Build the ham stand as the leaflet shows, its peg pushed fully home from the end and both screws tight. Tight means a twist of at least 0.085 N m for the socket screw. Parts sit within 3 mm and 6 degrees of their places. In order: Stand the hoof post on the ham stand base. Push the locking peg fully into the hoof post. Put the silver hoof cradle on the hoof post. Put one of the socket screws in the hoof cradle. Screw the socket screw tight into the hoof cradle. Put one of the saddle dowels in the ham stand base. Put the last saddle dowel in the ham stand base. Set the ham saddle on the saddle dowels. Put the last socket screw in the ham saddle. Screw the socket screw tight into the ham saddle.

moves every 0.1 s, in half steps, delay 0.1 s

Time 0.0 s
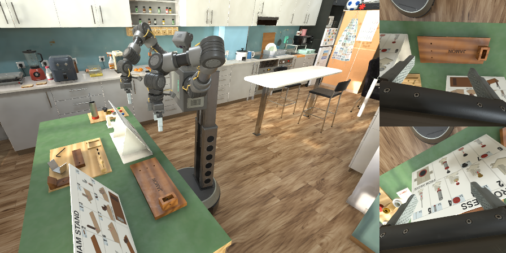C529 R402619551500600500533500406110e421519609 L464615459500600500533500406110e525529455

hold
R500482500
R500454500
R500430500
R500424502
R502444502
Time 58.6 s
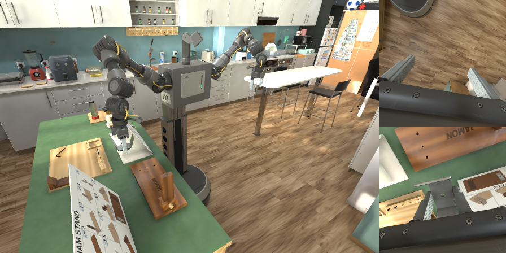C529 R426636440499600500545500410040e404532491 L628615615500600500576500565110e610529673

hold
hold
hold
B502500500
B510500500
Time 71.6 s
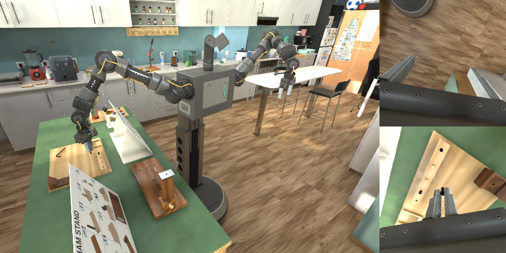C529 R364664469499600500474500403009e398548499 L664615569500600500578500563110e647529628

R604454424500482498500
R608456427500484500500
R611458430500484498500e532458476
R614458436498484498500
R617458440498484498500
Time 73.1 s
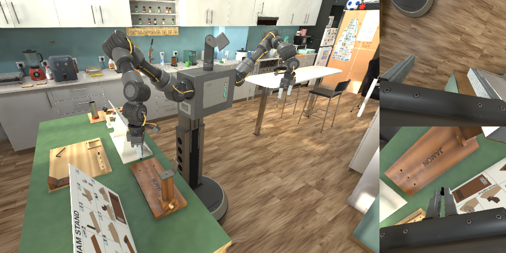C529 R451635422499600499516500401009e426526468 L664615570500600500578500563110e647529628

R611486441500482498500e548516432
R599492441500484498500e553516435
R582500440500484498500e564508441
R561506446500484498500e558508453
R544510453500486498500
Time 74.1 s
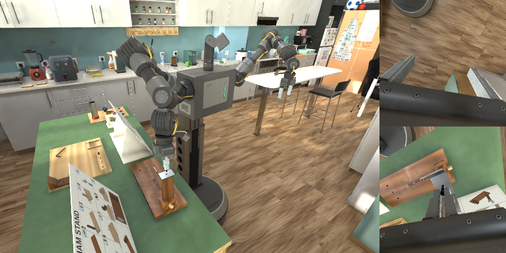C529 R480634403500600500534500406009e448529446 L664615570500600500578500563110e647529628

hold
hold
R498502498
R498504498
R498508498
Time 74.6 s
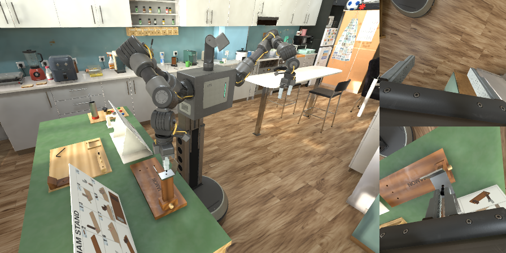C529 R480634402500600500534500406009e448529446 L664615570500600500578500563110e647529628

R500512500
R500514500
R500512500
R500510500
R500512500
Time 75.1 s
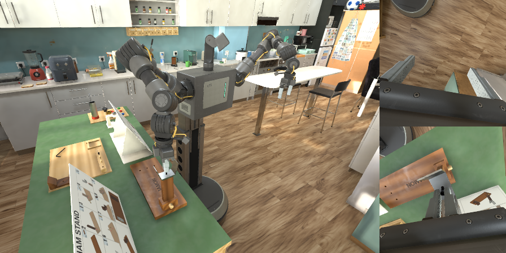C529 R479637402500600500534500406009e447531445 L664615569500600500578500563110e647529628

R500512500
R500512500
R500512500
R500512500
R500510502
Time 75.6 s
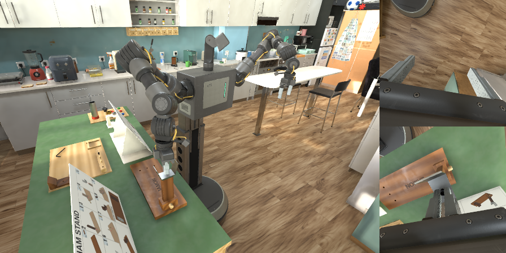C529 R479640402500600500534500406009e447532443 L664615570500600500578500563110e647529628

R500506502
R500500500
hold
hold
hold
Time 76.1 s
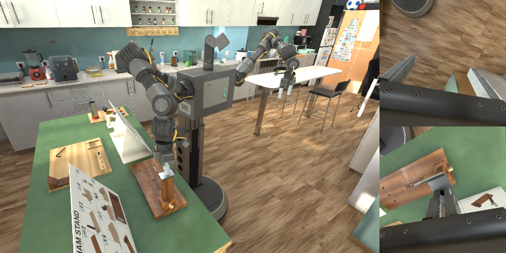C529 R479641402500600500534500406009e447533443 L664615570500600500578500563110e647529628

hold
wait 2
R500502500500508500500
R500502500500546500500
R500502500500588500500
R498502500500612500500
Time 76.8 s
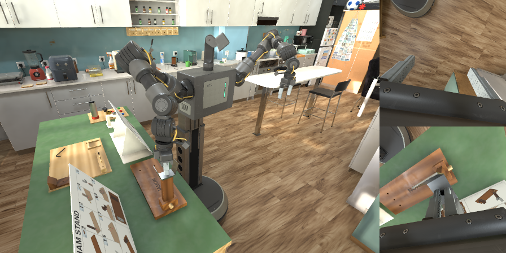C529 R480641402500600500515500401009e447533442 L664615570500600500578500563110e647529628

R498502500500620500500
R500502500500620500500
R500502500500622500500
R500502500500620500500
R500500500500620500500
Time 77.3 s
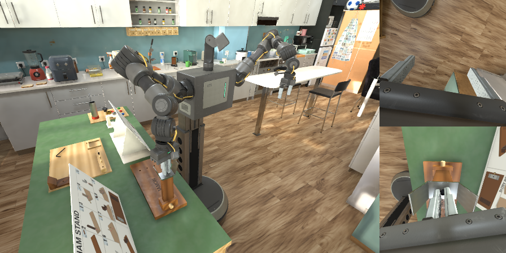C529 R479641402500600500423500436009e443537442 L664615570500600500578500563110e647529628

R500500500502620500500
R500500500502620500500
R500500500500620500500
R500500500500618500500
R500500500500618500500
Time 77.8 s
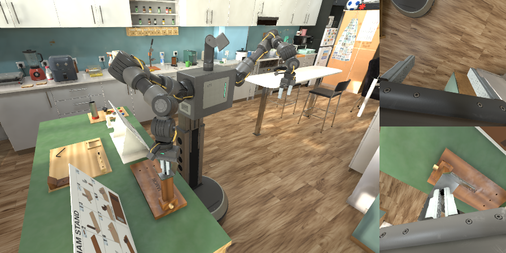C529 R479641402500600500406500534009e439542440 L664615570500600500578500563110e647529628

R500500500500618500500
R500500500500620500500
R500500500500618500500
R500500500500618500500
R500500500500620500500
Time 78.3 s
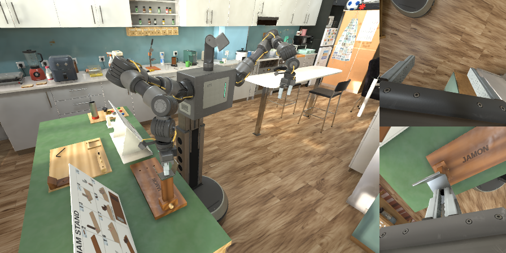C529 R479641402500600500480500598009e436546440 L664615570500600500578500563110e647529628

R500500500500620500500
R500500500500618500500
R500500500500618500500
R500500500500620498500
R500500500500620498500
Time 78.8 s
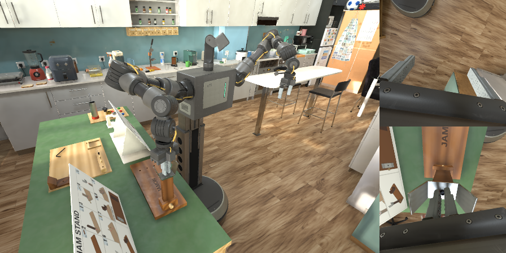C529 R480641402500600500575500566009e434549439 L664615570500600500578500563110e647529628

R500500500500610500500
R500500500500572500500
R500500500500530500500
hold
hold
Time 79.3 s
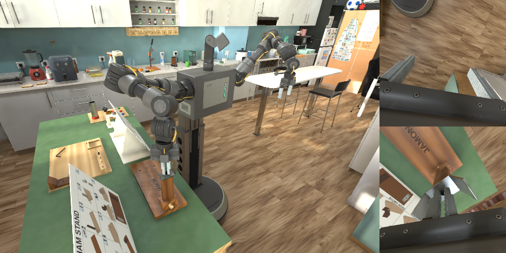C529 R480641402500600499600500509009e433552438 L664615570500600500578500563110e647529628

R500500500500500500510
R498500500500500500509
hold
hold
R500502500500492500500
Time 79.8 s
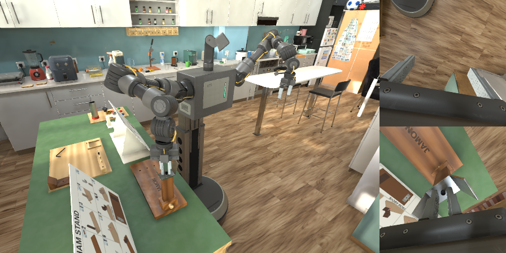C529 R479641402500600499600500509018e433552438 L664615570500600500578500563110e647529628

R500502500500454500500
R500500500500410500500
R500498500500384500500
R500498500500378502500
R500500500500378502500
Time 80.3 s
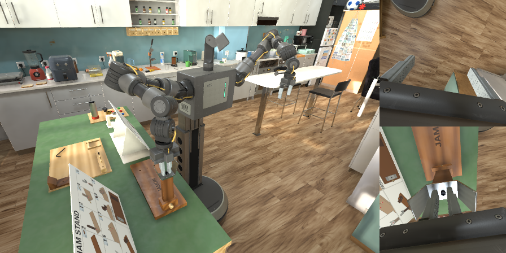C529 R479641402501600500576500565018e434550439 L664615570500600500578500563110e647529628

R500500500500376500500
R500500500500376500500
R500498500498376500500
R500500500498376500500
R500500500498376500500
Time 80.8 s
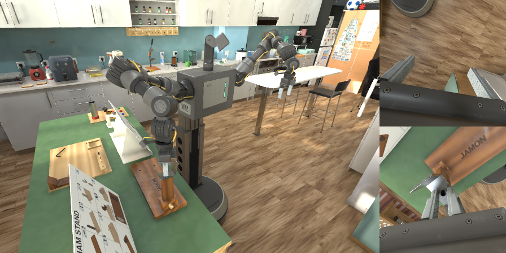C529 R479641402500600500480501598018e436546440 L664615570500600500578500563110e647529628

R500500500500376502500
R498500500500376502500
R500498500500376500500
R500500502500378500500
R500500502498376500500
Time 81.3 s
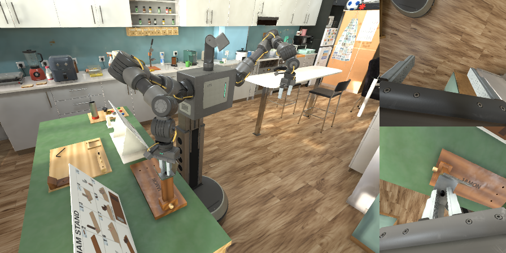C529 R479641402500600500404500529018e439542440 L664615570500600500578500563110e647529628

R500500500498376500500
R500498500500378500500
R500498500500378502500
R500500500500376500500
R500500500500376500500
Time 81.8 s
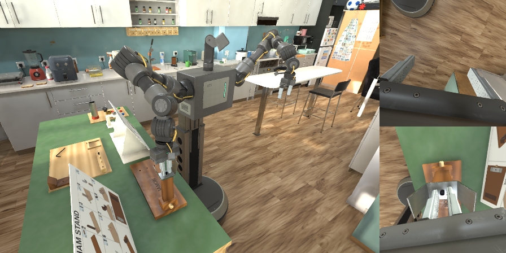C529 R479641402500600499429499430018e442538442 L664615570500600500578500563110e647529628

R500500500498378500500
R500500500498384500483
R500498500500424500500
R500498500
R500498500500494500500
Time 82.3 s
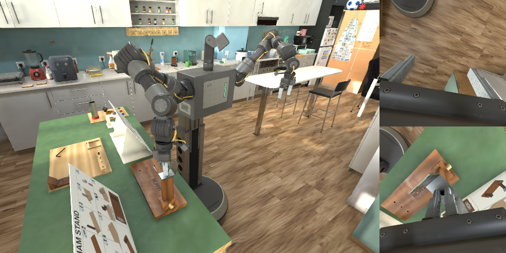C529 R479641402501600499507499400009e446534442 L664615570500600500578500563110e647529628

R500498500500508500500
R500500500500548500500
R500500500500592500500
R500500500500618500500
R498498500500622500500
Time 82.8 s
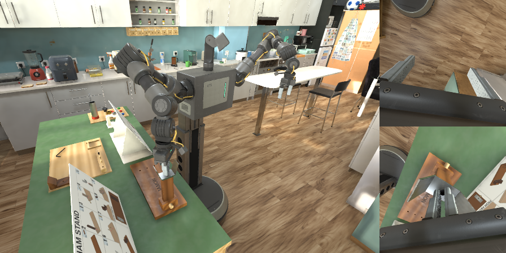C529 R479641402500600499467499406009e445535442 L664615570500600500578500563110e647529628

R500498500500624498500
R500500500500622498500
R500500500500622498500
R500500500500624500500
R500498500500624500500
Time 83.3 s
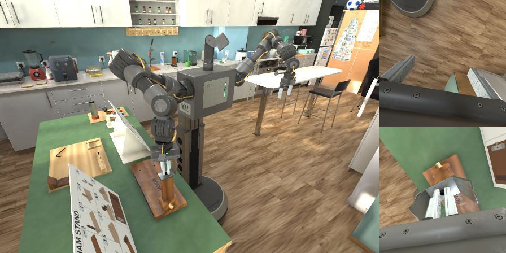C529 R479641402500600499401500483009e440540441 L664615570500600500578500563110e647529628

R500500500502624500500
R500500500500624498500
R500500502500622498500
R500500502500624498500
R500498500500624500500
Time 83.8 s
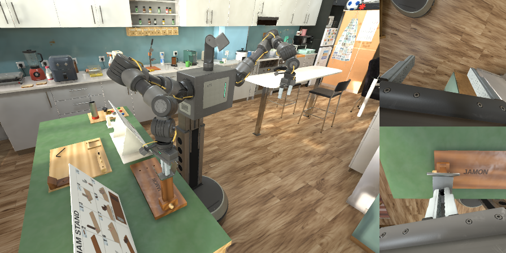C529 R479641402500600499438501579009e437544440 L664615570500600500578500563110e647529628

R500498500502622500500
R500498500500624498500
R500498500500622498500
R500498502500624498500
R500498502502622500500
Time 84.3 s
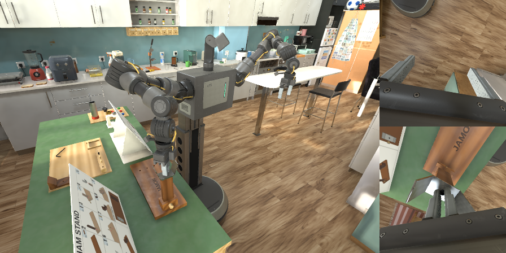C529 R479641402500600499539500592009e435548439 L664615569500600500578500563110e647529628

R502498502502624500500
R502498500500624500500
R500498500500616498500
R500498500500576498500
R500498500500532500500
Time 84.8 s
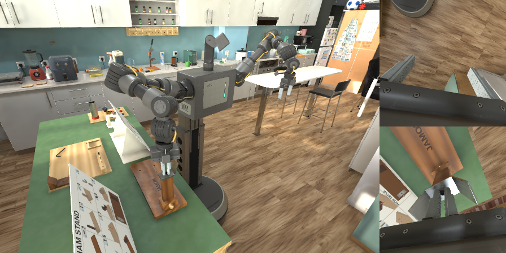C529 R479642402501600500599500515009e433551438 L664615569500600500578500563110e647529628

R500498500500506500500
R500498502
hold
hold
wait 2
R500496502
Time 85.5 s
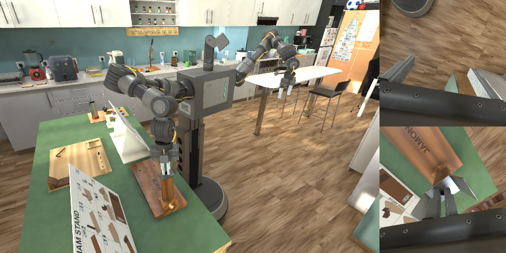C529 R479642402501600500600499509009e433552438 L664615569500600500578500563110e647529628

hold
hold
hold
R500498500500500500510
R500498500500500500508
hold
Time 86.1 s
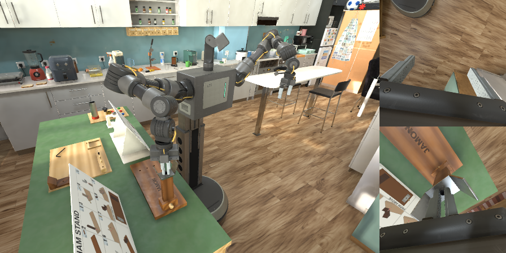C529 R479641402501600500600499509011e433552438 L664615569500600500578500563110e647529628

hold
R500500500500474500500
R500500500500430500500
R500500500500394500500
R500500502498380500500
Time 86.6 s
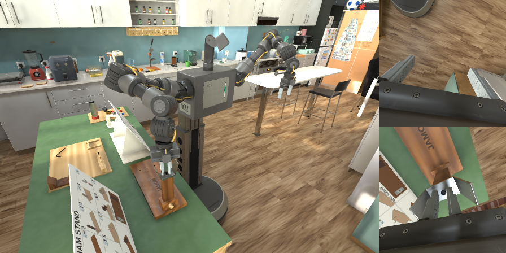C529 R479641402501600500592499538017e433551439 L664615570500600500578500563110e647529628

R500500502498376500500
R500500500498378502500
R500500500500378502500e506490501
R500500500500376500500
R500500500500376500500
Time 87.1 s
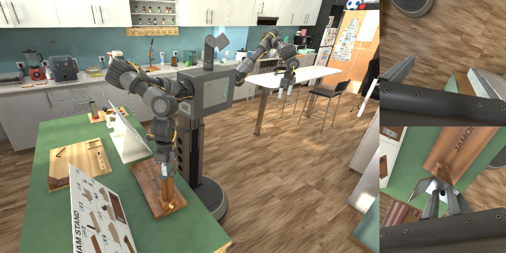C529 R479641402500600500511500599017e435548439 L664615570500600500578500563110e647529628

R498500500498378500500
R500498500498376500500
R500498500498376500500
R500498500498376500500
R500500502500376500500
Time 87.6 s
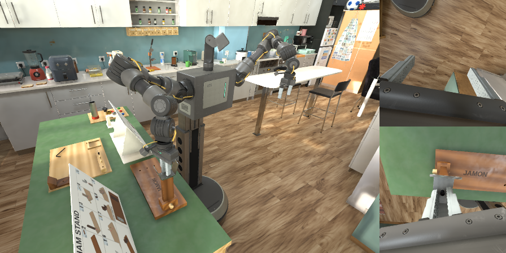C529 R479641402501600499418501558017e437544440 L664615570500600500578500563110e647529628

R500500500500376502500
R500500500498378500500
R500500500498378500500
R500500500498376500500
R498500500500378500500
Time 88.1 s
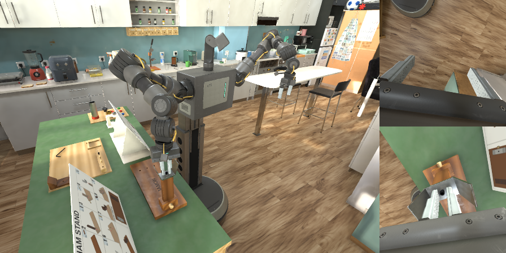C529 R479641402501600499410500456017e440540441 L664615570500600500578500563110e647529628

R500498500500376500500
R500498500500378500500
R500500500498376500500
R500500500498402500483
R500500500500446500500
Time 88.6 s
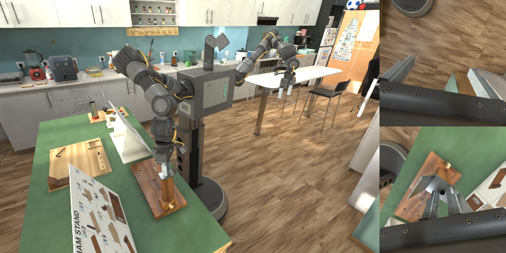C529 R479641402501600499494499400017e444536442 L664615570500600500578500563110e647529628

hold
hold
R500500500500526500500
R500500500500572500500
R500500500500608500500
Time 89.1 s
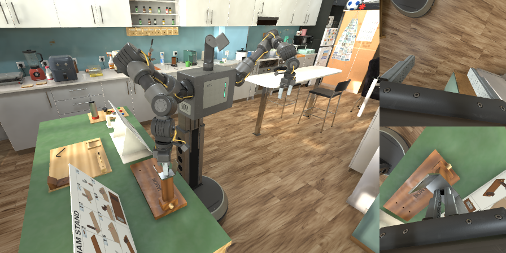C529 R479641402501600500496500400009e445535442 L664615570500600500578500563110e647529628

R500500500500622500500
R500500500500622498500
R498500500500622498500
R500500500502622500500
R500500500502624500500
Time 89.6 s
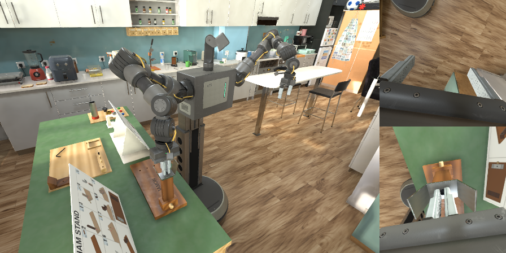C529 R479641403501600499412500453009e440539442 L664615570500600500578500563110e647529628

R500500500502622500500
R500500500500624500500
R500500500500622500500
R500500500500622500500
R500500500500622500500
